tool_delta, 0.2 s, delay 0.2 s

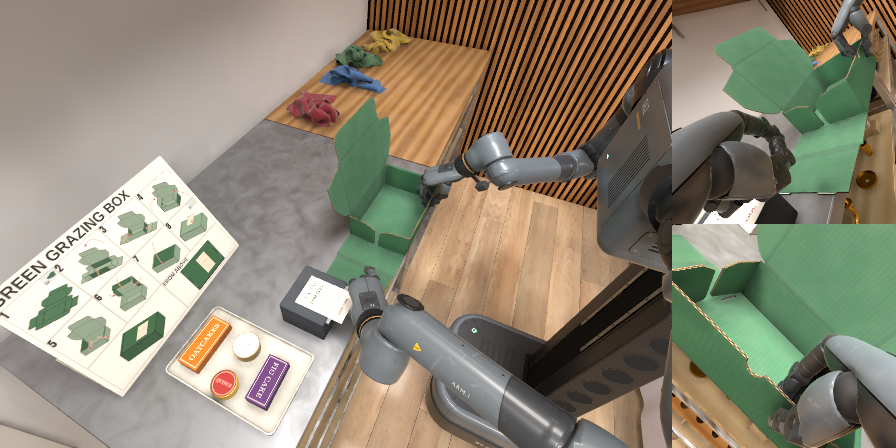R 265 698 704, -1 100 1, -95 -1 32, 0, tips 17 40 123, 24 55 124, 6 52 124, -13 49 121. L 63 678 384, -7 92 40, 14 40 -90, 0, tips 35 -77 94, 30 -110 121, 6 -41 64, -13 -37 60. Base. Camera 1555, 0 75 67, 100 1 0

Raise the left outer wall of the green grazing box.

R501494500500500500501t504530485i499482492m500491495r500497498 L540540511510494488500t500500500i500501500m500500500r500500500 B500500500
